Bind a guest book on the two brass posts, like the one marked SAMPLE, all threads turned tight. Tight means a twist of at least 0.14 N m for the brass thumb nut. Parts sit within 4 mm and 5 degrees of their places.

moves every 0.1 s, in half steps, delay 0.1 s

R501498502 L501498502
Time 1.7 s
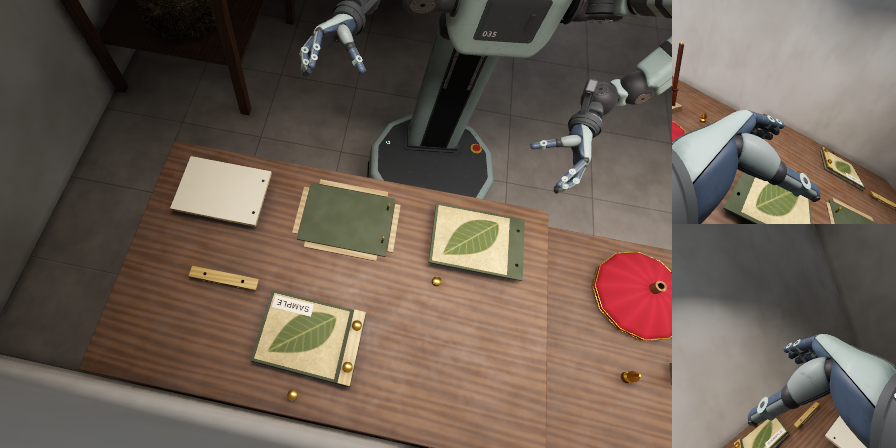C567 R508655394517516403407470479081t513490603i518589604m503590605r489590602e561612463 L618697369408520467466499594081t513510603i518411604m503411605r489410602e697639424

hold
Li501500500r500509501
R499500504 Lm501500500r500536496
Li502500500m502500500r502554473
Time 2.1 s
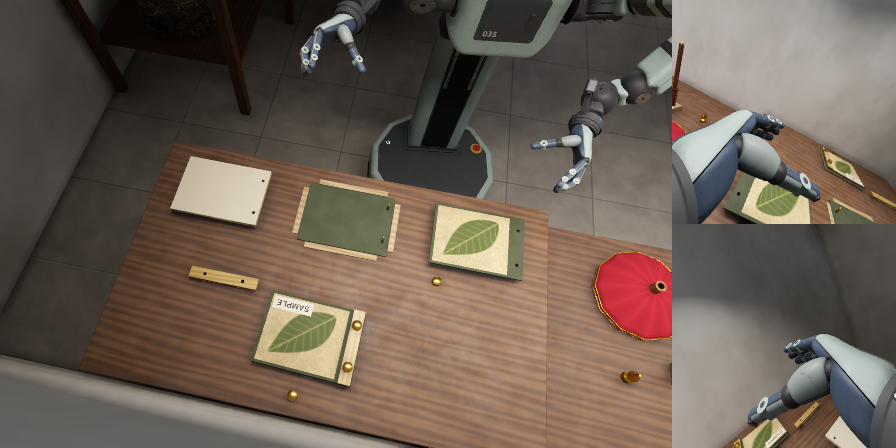C567 R508655394517516403407470479081t513490603i518589604m503590605r489590602e562612463 L618697369408520467466499594081t513510603i518411604m503411605r489422603e697639424

Lr502546457
Lr502523461
Lr501505479
Lr500501493
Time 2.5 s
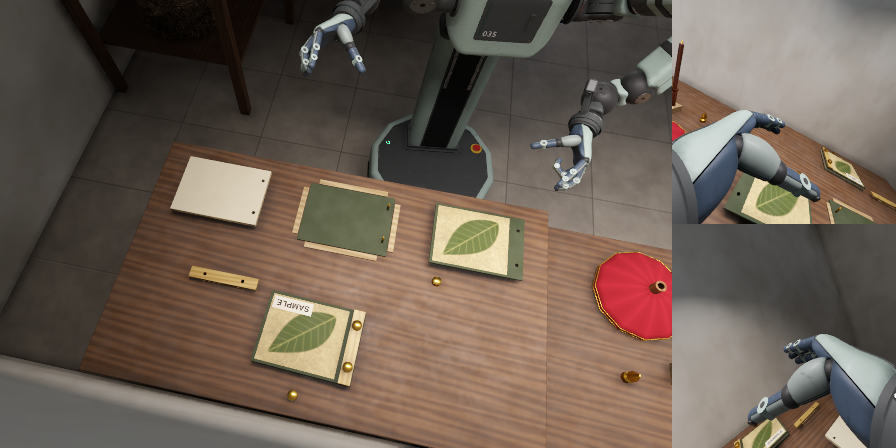C567 R507655394517516403407470479081t513490603i518589604m503590605r489590602e561612463 L618696369408520467466499594081t513510603i520411604m505411605r491467560e697639424

Lr500500496
Rm500499500 Lr500499496
Ri498500500m500484499r500491501
Ri496500500m500463488r500464495
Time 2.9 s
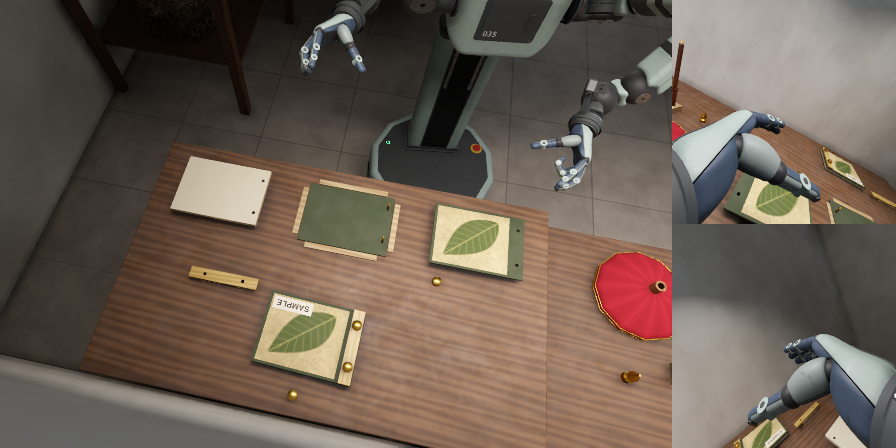C567 R507655394517516403407470479081t513490603i517589604m503586605r489588602e561612463 L618696369408520467466499594081t513511603i520411604m505411605r491467556e697639424

Ri496500500m501452468r502446473
Ri497500500m502463463r502455456
Rm502482472r502478459
Rr501496477
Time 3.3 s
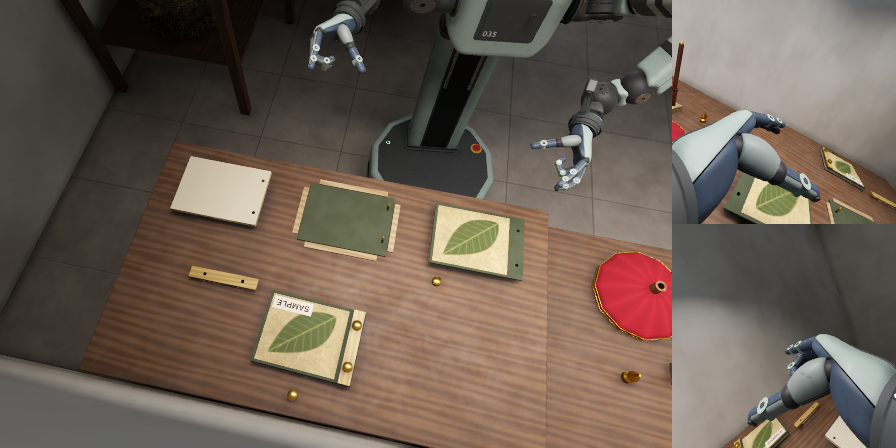C567 R507655394517516403407470479061t513490603i513589604m505537570r491533564e561612463 L618697369408520467466499594081t513511603i520411604m505411605r492466555e697639424

Rm500498494
Rm500500496r500500497
Rm500500496 B502498499
B507492498
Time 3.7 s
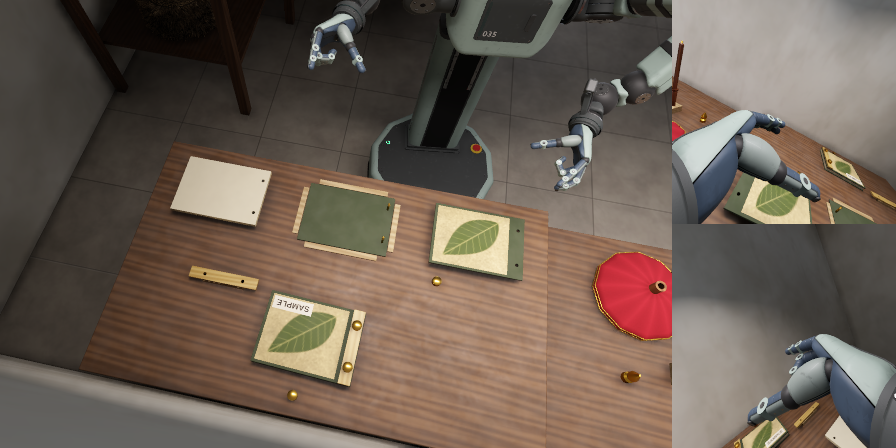C567 R507655395517516403407470479061t513489603i513589604m505536563r491534556e561612463 L618696369408520467466499594081t513511603i520411604m505411605r492466555e697639423

B513484496
L493502498 B520476493
B526469491
B531463490
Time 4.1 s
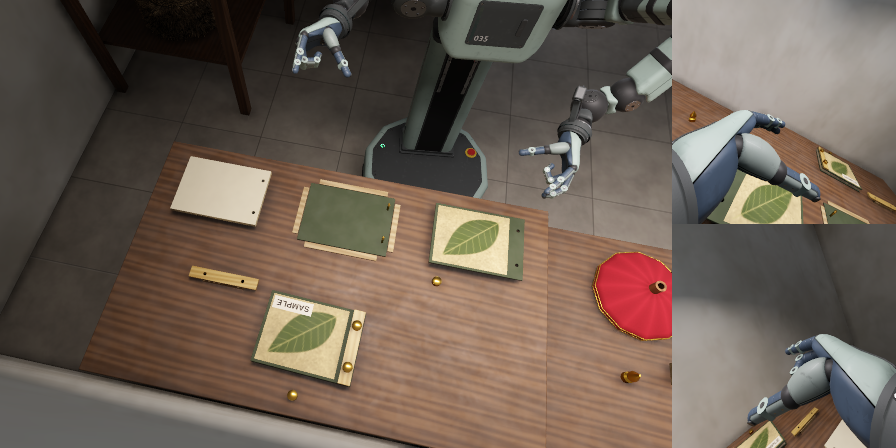C567 R495655389515516402407470481060t513489603i513589604m505536562r491534555e550612456 L605697362407520469468499595081t513511603i520411604m505411605r492466555e685639414

B535457488
B538453487
B540451486
B542449485
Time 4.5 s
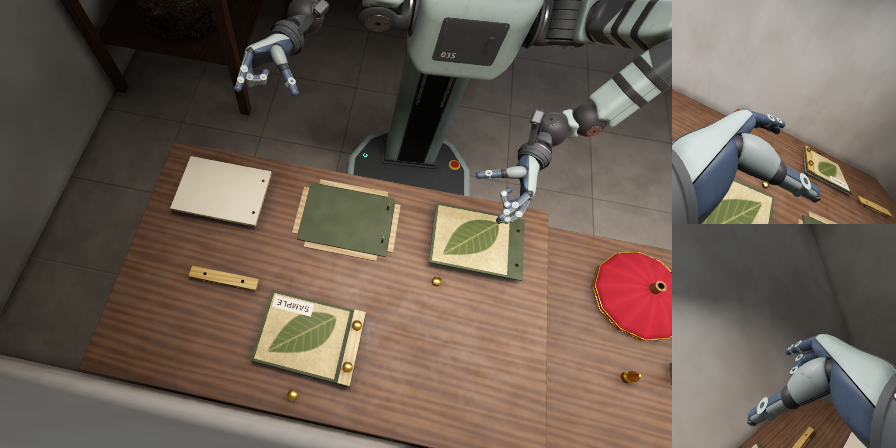C567 R470655379511516402406470484060t513489603i513589604m505536562r491534555e527612444 L579697347406520473472499596081t513511603i520411604m505411605r492466555e661639397

B542448485
B542449486
B540451487
B538454487
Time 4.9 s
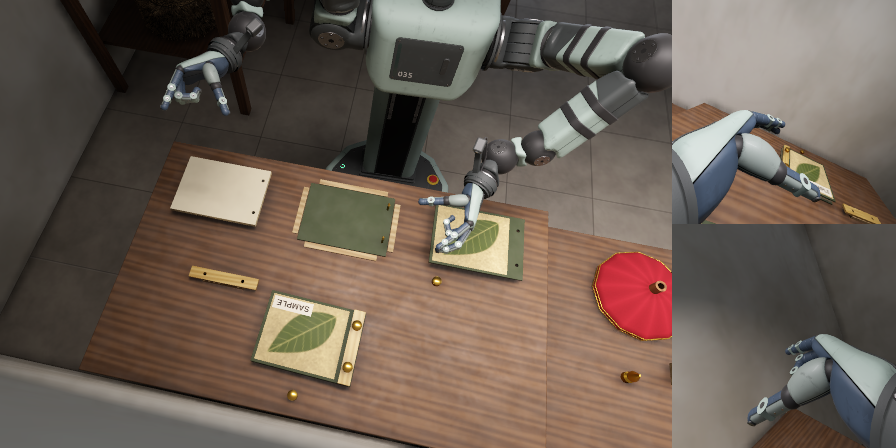C567 R440655369507516402405470488060t513489603i513589604m505536562r491534555e501612432 L547697332405520477476499597081t513511603i520411604m505411605r492466555e632639379

B534459488
B530464489
B525470492
B519478494
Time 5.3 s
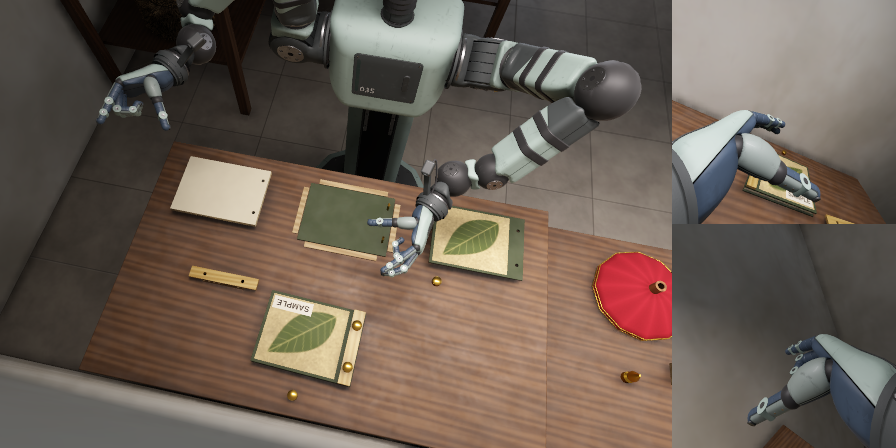C567 R418656363504516401405470491060t513489603i513589604m505536562r491534555e482612424 L525697322404520480479499598081t513511603i520411604m505411605r492466555e611639366

B512486496
B506493498
hold
hold
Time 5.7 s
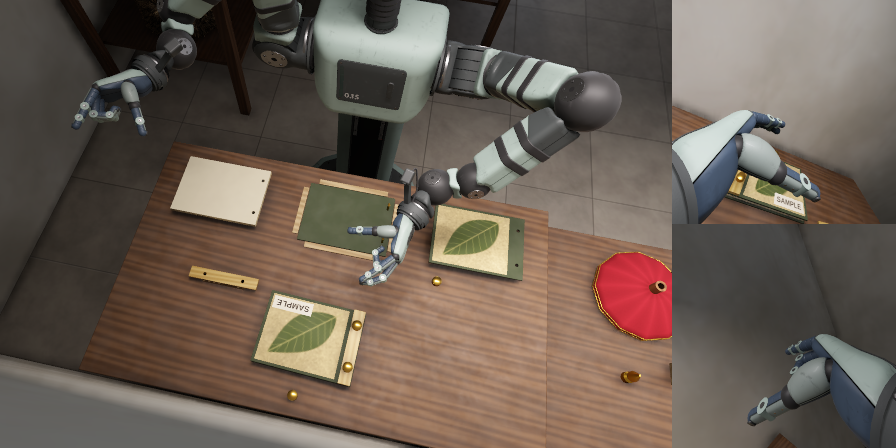C567 R414655361503516401405470492060t513489603i513589604m505536562r491534555e477612422 L519696320404520481480499598081t513511603i520411604m505411605r492466555e606639363

hold
hold
R497502499
hold
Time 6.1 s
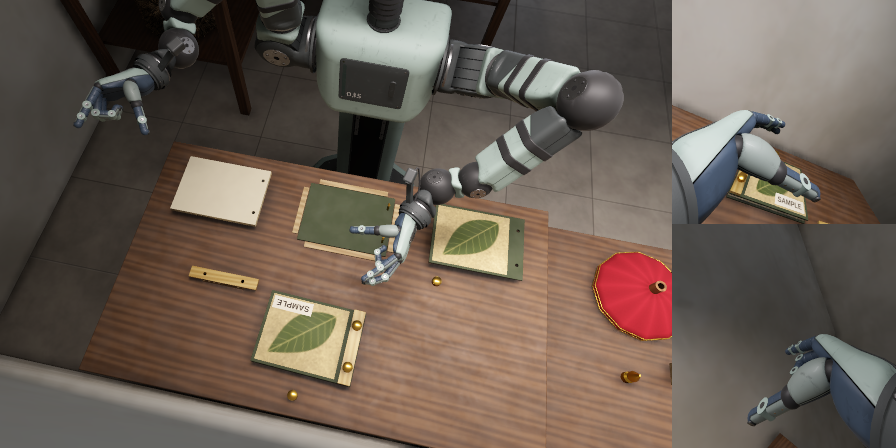C567 R414655361503516401405470492060t513489603i513589604m505536562r491534555e477612421 L520697320404520481480499598081t513511603i520411604m505411605r492466555e606639363

hold
hold
R502504506503500497500t500502501i500498501 L496502508504500499500t500498501i500505501m500502500
R500514506506498494500t500506501i500495501 L489504512508498499500t500494501i500509501m500506500
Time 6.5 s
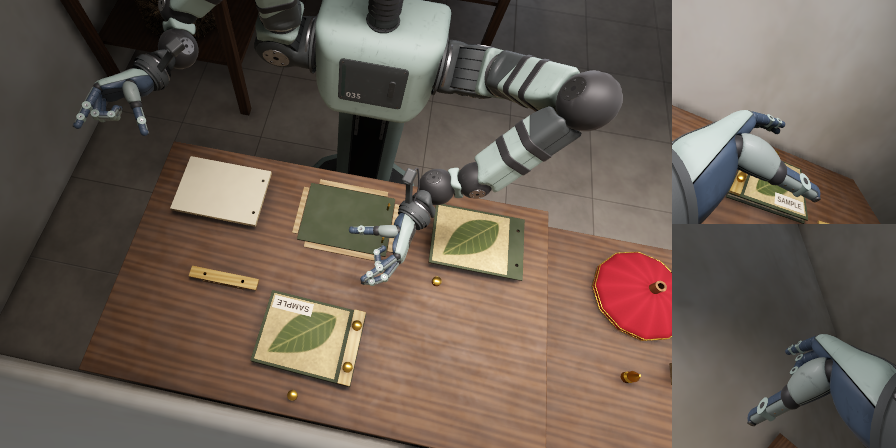C567 R414656361503517401405471492060t513490603i513589604m505536562r491534555e478612421 L519697321404521481480498598081t513510603i520412605m505411605r492466555e605638363

R498524511513498489500t500509501i500492501e505504483 L482508521514498497500t500491501i500511501m500509500
R497532516518498485500t500511501i500490501e513510470 L474514528520496495500t500490501i500511500m500511500
R498542518524496483500t500510500i500491499e510510473 L466518535525494493500t500489500i500510500m500511500
R498548518527494480500 L463520541530494494500t500489500i500511500m500511500e392438555
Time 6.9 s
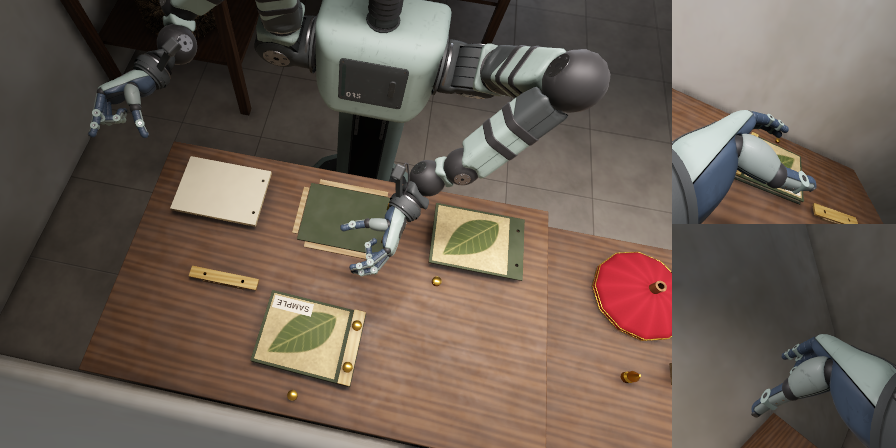C567 R414663363508529405403482486042t513502606i513575607m505536562r491534555e479613418 L514700326405527482477484596062t513499605i520426605m505423605r492466555e592628369

R497550520526494478500t500505499 L462520543531494493500t500489500i500511500m500511500
R497550522526496478500t500506500i500498499e494508477 L462520543531492493500t500489500i500511500m500512500
R498550520528496477500t500509500i500494500e492514460 L463522541531490493500t500489500i500504500m500511500
R502550516528494477500t500510500i500491500e488514466 L465522538531492493500t500497500i500504500m500505500
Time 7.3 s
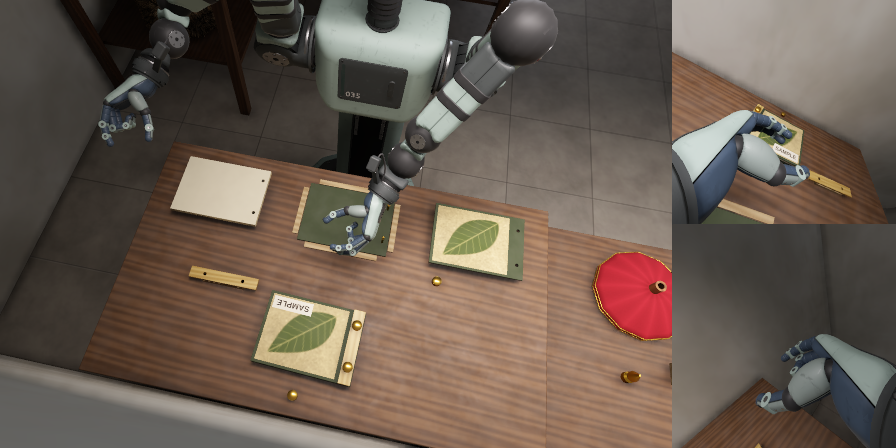C567 R413675368518545413402503481033t513508605i513571605m505536562r491534555e478614413 L506705335408536484471465589037t513486605i520438606m505436605r492466555e572620381

R502552516528494477500t500510500i500489500 L465522540531492493500t500497500m500503500
R500552517528494477500t500503500i500495500 L464522542531492493500m500502500
R498550520528494477500t501515497i501483497m500500498r500500498 L462520543531494493500t501487497i500507498m500507498r500500499
R498552520528494477500t499499500i499499500m500501500r501500500 L462520543532494495500t500498500i501500500m500501500r500500501e491510486
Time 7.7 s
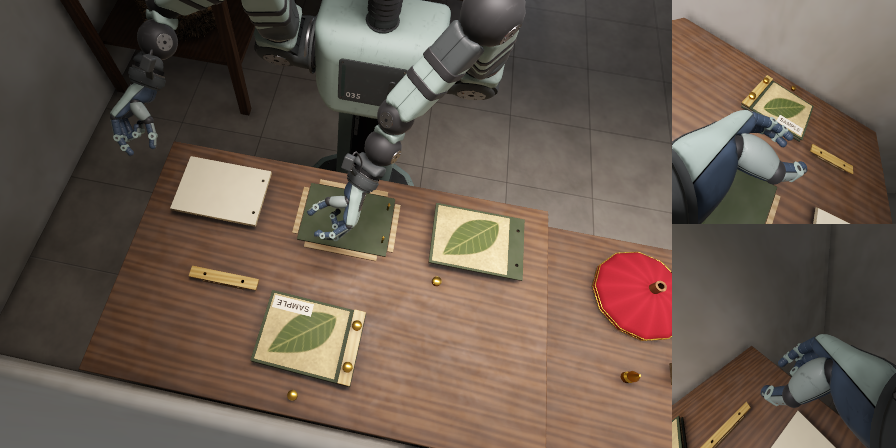C567 R413688372531558425405524480018t513518604i513560605m505536562r491534555e473616409 L498711344411545489463447576029t513482604i520441605m505441605r492466555e564619387

R500552517528496477500t499501500i499501500m500500501r500500501 L465522540532494495500i500499500r500500501e492514477
R501552515529496479500t499496501i499506501r500500501 L465522538531494493500t499504501m500497501r500500501e483512487
R500552517529494479500 L465522540531494493500
R498552520528494477500 L464522542531494493500
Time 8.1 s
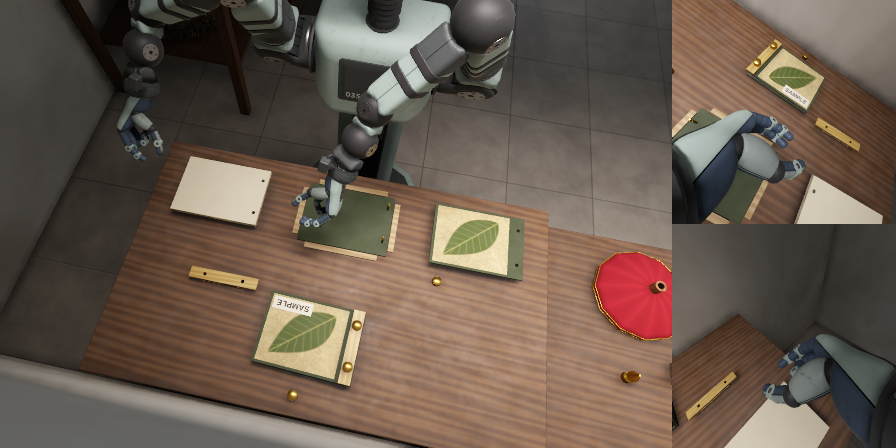C567 R413700376544567440412544483017t512518605i513560605m505536563r492534555e466620404 L490716353414551496457432560029t513482605i520440605m505440605r492466556e560621384

R498552520528494477500 L464522542530494494500
R500554517528494477500 L463522541530494494500
R500554517528496477500 L463522541531494493500
R500552517526496478500 L465524538531494493500
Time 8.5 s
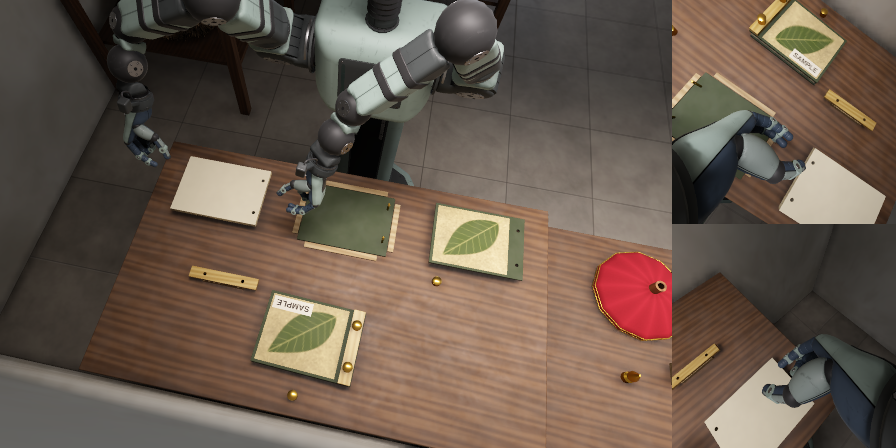C567 R413712380559568456422562491017t512518605i513560605m505536563r492534555e457625400 L481721362417556504450423540029t512482604i520440605m505440605r492466556e555625381

R500554517526494478500 L465528540528494494500
R500556517527494480500 L467530539526494495500
R498558520527496480500 L469534539524496496500e472544468
R500558519525496481500 L470538534520496495500e474554458
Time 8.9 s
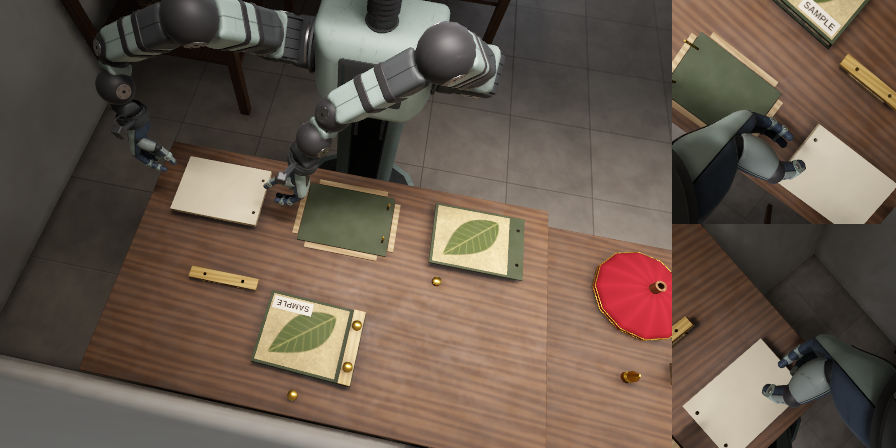C567 R412725384571565472433575503017t512518605i513560605m505536563r492534555e447634396 L473728370420558512445419522029t512482604i520440605m505440605r492466556e549633376

R500554517520496484500 L475536530516496497500e476554462
R502546516517496488500 L480530526512498498500e477544476
R503534514511498490500 L486522520508498499500e483532487
R501520510506498494500 L494514513e490522489
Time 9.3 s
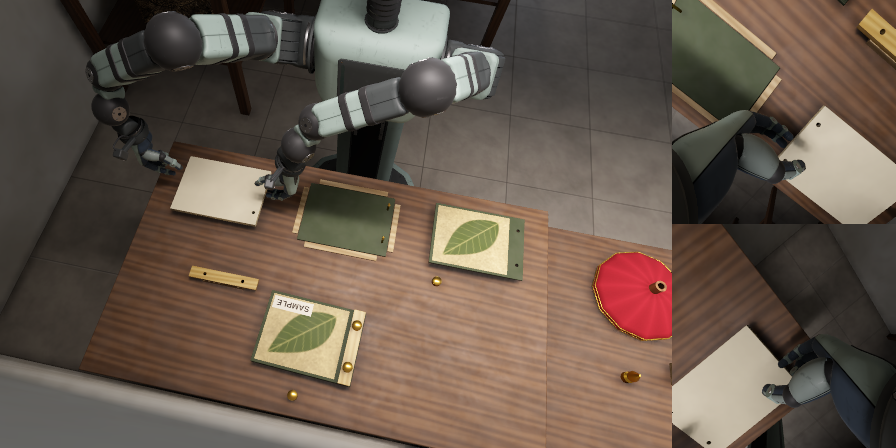C567 R412735387579559482442581511017t512518605i513560605m505536563r492534555e440642393 L468736375421559516443419513029t512482604i520440605m505440605r492466556e544642370

R502508506 L498506507502500499500
hold
hold
hold
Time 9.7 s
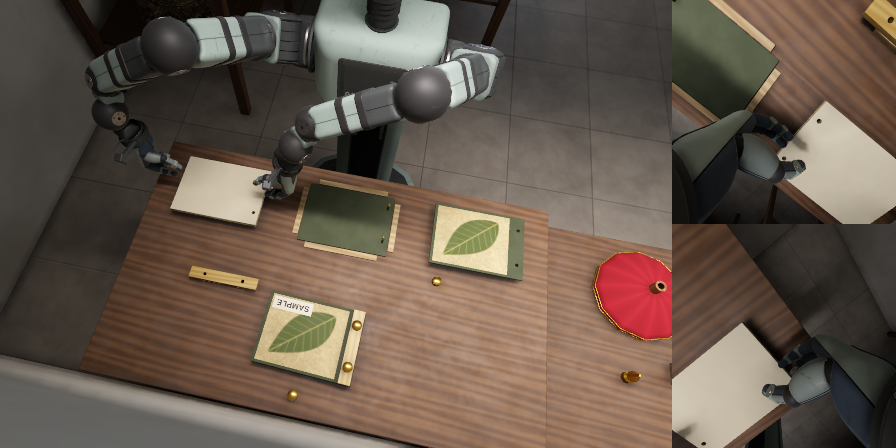C567 R412737388579559484443581512017t512518605i513560605m505536563r492534555e439643393 L468736376421559517443419512029t512482604i520440605m505440605r492466556e543644369

hold
hold
R503498503 L505498502
R505496502 L505496502
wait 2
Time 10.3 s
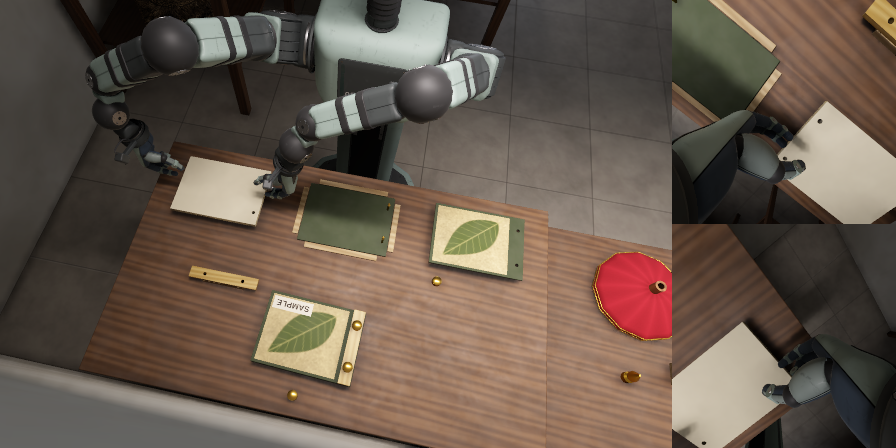C567 R413736388579559484442581512017t512518605i513560605m505536563r492534555e439643393 L468736376421559517443419512029t512482604i520440605m505440605r492466556e544643369

hold
hold
Le506520481
Le513540464
R503498501 Le513548459
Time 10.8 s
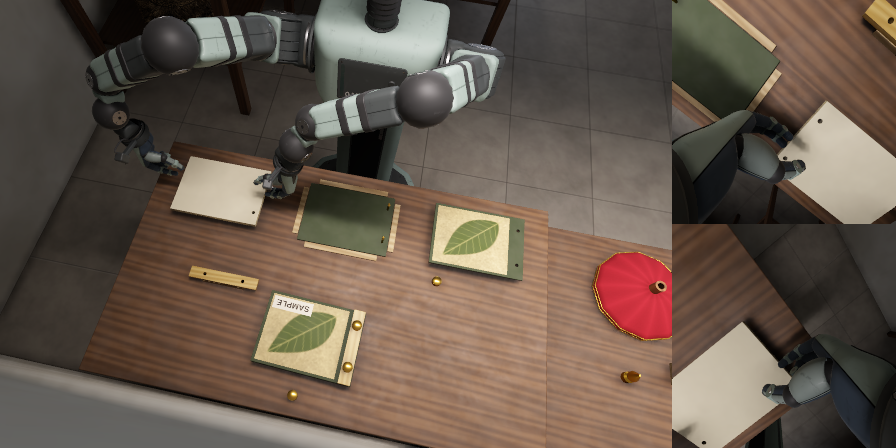C567 R413736388579559484443581512017t512518605i513560605m505536563r492534555e439643393 L468736376421559517443419512029t512482604i520440605m505440605r492466556e545647365

Le508552463
L503498503e507554466
L503500503e504556471
R500504500 L502504499e502542482
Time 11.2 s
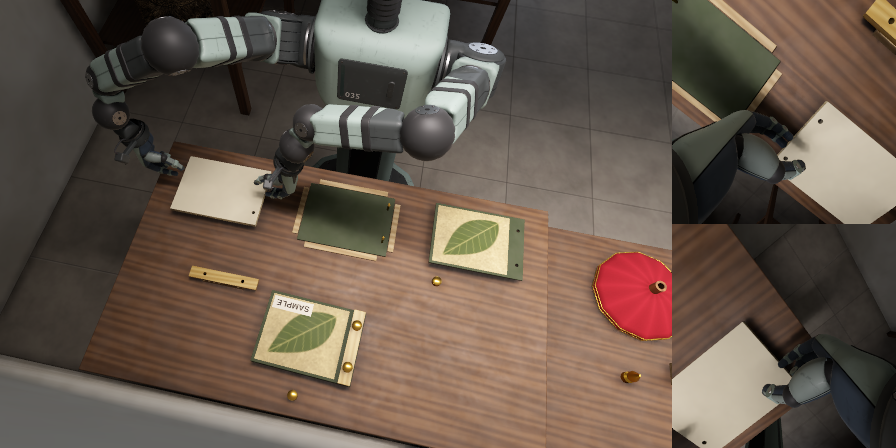C567 R413736388579559484442581512017t512518605i513560605m505536563r492534555e439643393 L468736376421559517443419513029t512482604i520440605m505440605r492466556e547659358

R497510499500502500500 L501512497
R495520498 L501522496
R494530496498502501500 L501532496
R497536497 L499538496e490534495
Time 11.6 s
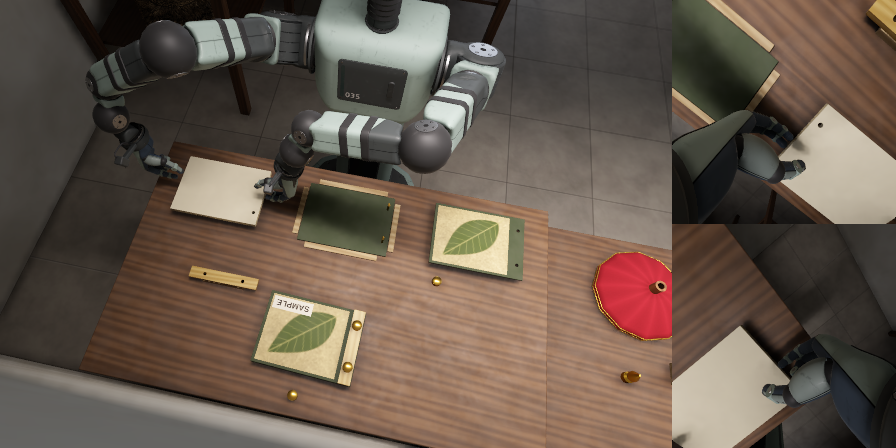C567 R411742387579559482443581512017t512518605i513560605m505536563r492534555e437646393 L468742375421559517443419513029t512482604i520440605m505440605r492466556e546664357

R504536499 L496538499e490536495
R511530500 L492530503e487528500
R516518498 L489518506
R522508496 L486508507
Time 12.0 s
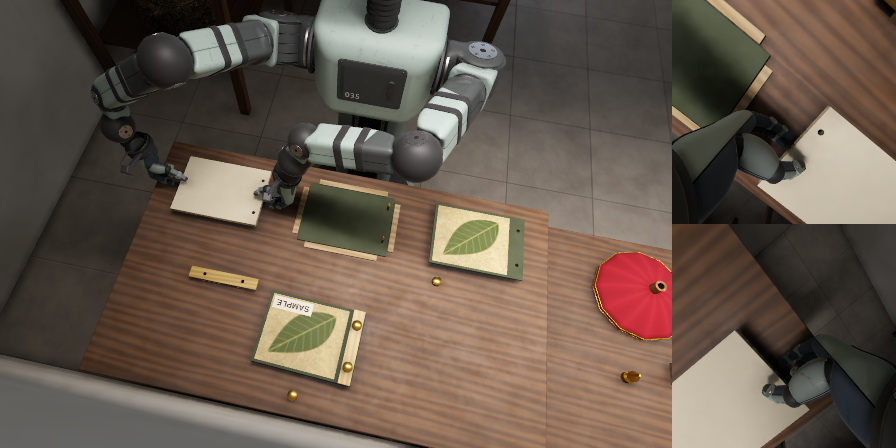C567 R412748386579559482443581512017t512518605i513560605m505536563r492534555e436650391 L465748375421559517443419513029t512482604i520440605m505440605r492466556e544670357

R525502498 L483502506
R521498499 L484500503
R515498499 L489500504
hold
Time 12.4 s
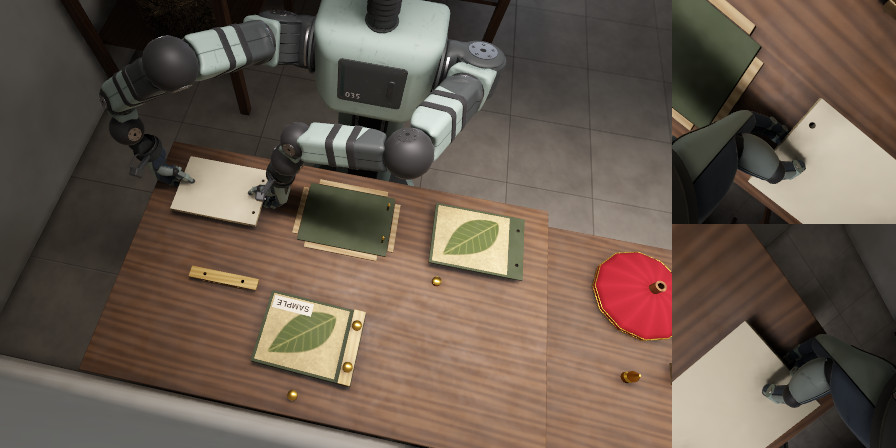C567 R416748385579559482443581512017t512518605i513560605m505536563r492534555e438649389 L462748376421559517443419513029t512482604i520440605m505441605r492466556e540670359

L501500502500500500500m500498500
R503498501
hold
Rt500502500 Lt500498500i500501500m500499501
Rt500506500i500496500 Lt500495500i500504500m500503501
Lt500495500i500505500m500504500
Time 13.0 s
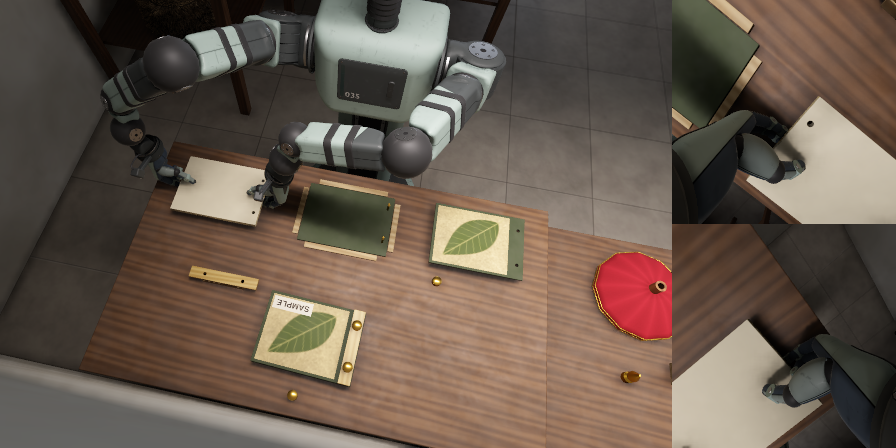C567 R417748385579559482443581512015t513520605i513560605m505536563r492534555e438649389 L462748376421559517442419513026t513480604i520441605m505441605r492466556e540670359

Rt500505500i500496500 Lt500495500i500505500m500505500
Rt500505500i500496500 L501498502t500496500i500505500m500505500
Rt500505500i500496500 Lt500496500i500505500m500505500
Rt500500499i500496500 Lt500496500i501500500m500505500
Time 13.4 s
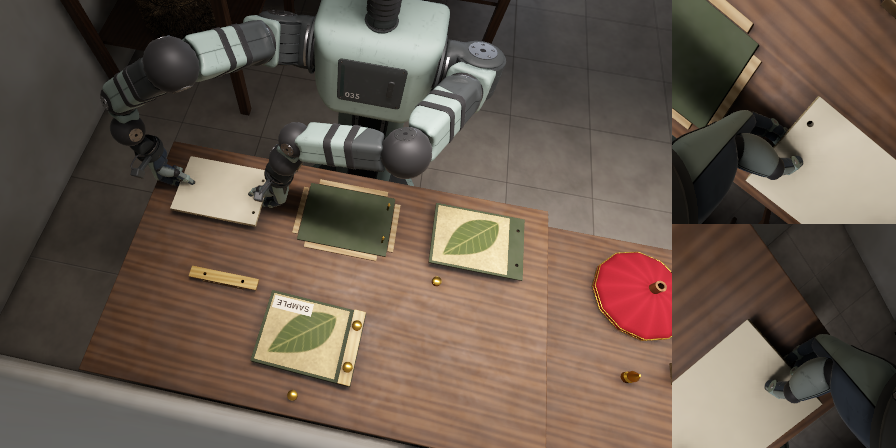C567 R417748385579559482443581512008t513525605i513555605m505536563r492534555e438649389 L462748376421559517442419513016t513475605i520446606m505447605r492466556e540670359

Rt500502499i500499500 Lt500501500i500499500m500505500
Rt501507498i501494498m500500499r500500499 Lt500496499i499503499m500502499r500500499
Rt501512497i502489497m500500497r500500497 Lt501492497i499507498m500504497r500500498
Rt501514496i502488496 Lt501486496i499508498m500505497r500500497
Rm500500497 Lm500506497
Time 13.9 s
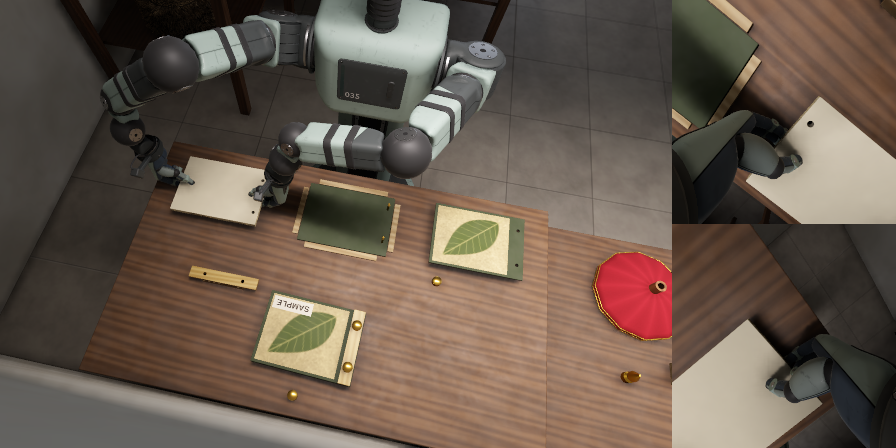C567 R417748385579558482443581512005t513527604i513552605m505536560r492534553e438649389 L461748376421559517443419513013t513473604i520447605m505449605r492466554e540670359

Rm500500497r500500498 Lr500500498
Ri501491497r500500498 Lt501489496r500500498
Rm500500497r500500498 Lr500500498
Lr500500498
Rm500500497r500500498
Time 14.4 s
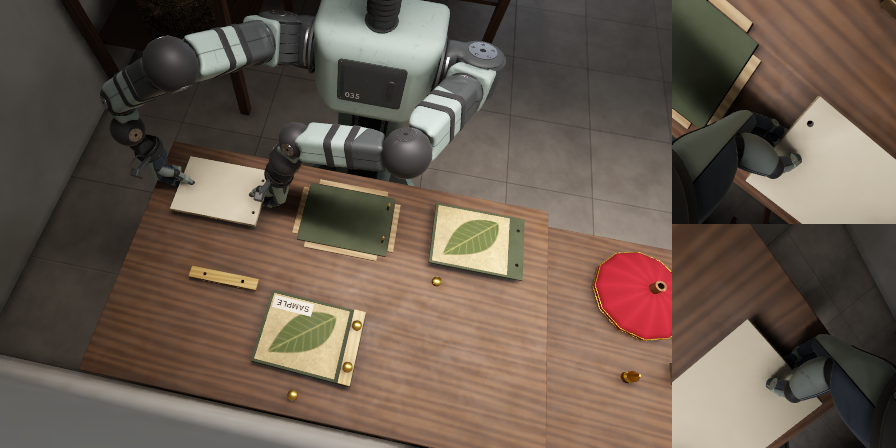C567 R417748385579558482443581512005t513527604i513552604m506536556r492534551e438649389 L461748376421559517443419513012t513473604i520447605m506449605r492466551e540670359

Lt501489497r500500498
hold
R503494501m500501498r500501498 L503494501
R503488501 L503488501r500499498
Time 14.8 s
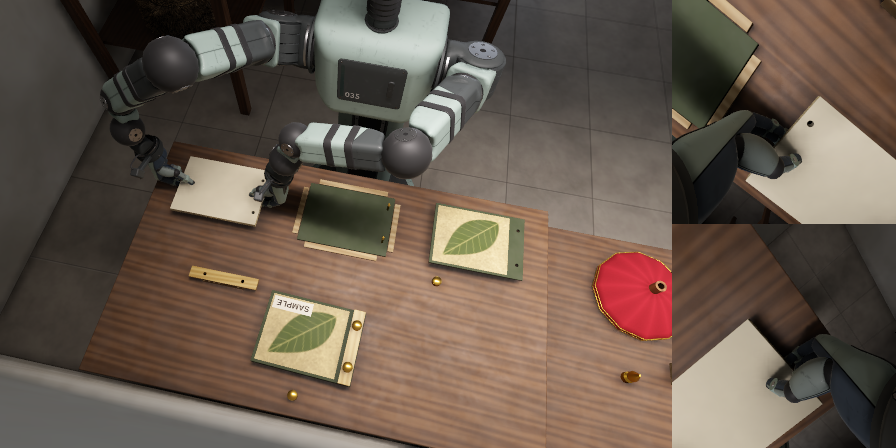C567 R417748385579558482443581512005t512527604i513552604m506537554r492534549e438649389 L461748376421559517443419513012t513473604i520448605m506449605r492466549e540670359

R503480501 L503480501
R503472501 L503474503
R503474501t502512496r500501499 L505474502
R503480501 L504480501r500499499
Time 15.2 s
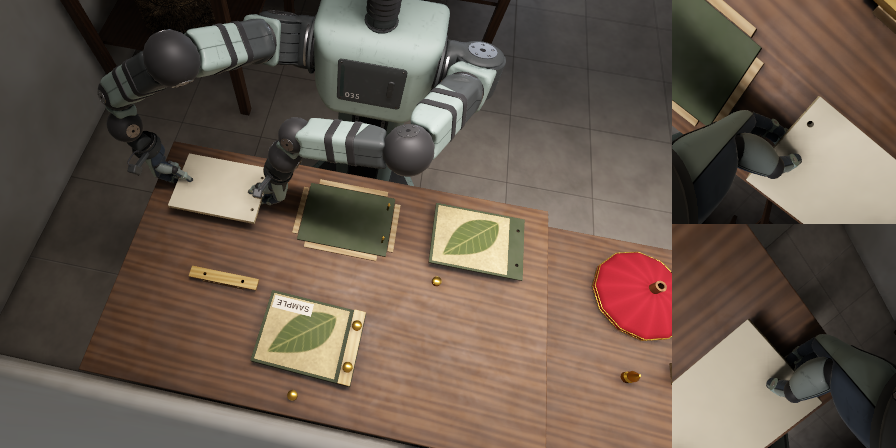C567 R417743385579558482443581512005t512527604i513552604m506537553r492535547e440646390 L462744376421559517443419513012t513473604i520448605m506449605r492465548e541667359

R501488502 L503488501
hold
hold
hold
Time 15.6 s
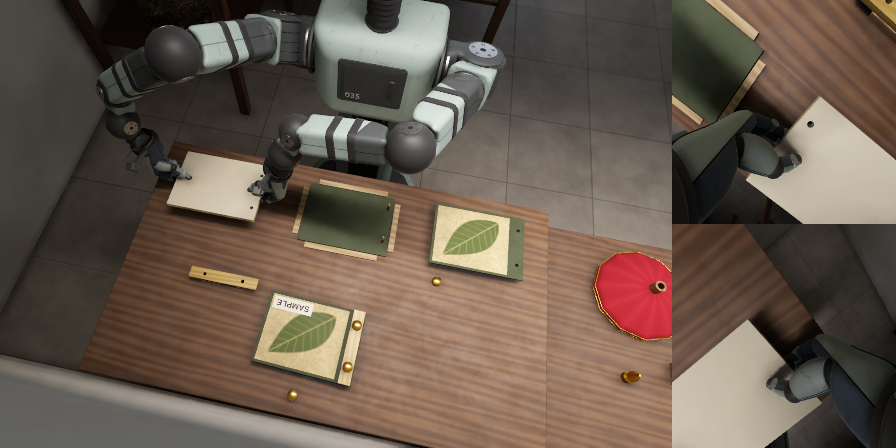C567 R417742385579558482443581512005t513527604i513552604m506537553r492536547e440645391 L461742376421559517443419513012t513473604i520448605m506449605r491464547e541666359

R515492499 L515492499
R530486496 L530486496
R554480491501500504500 L556482491
R576480486 L576482488
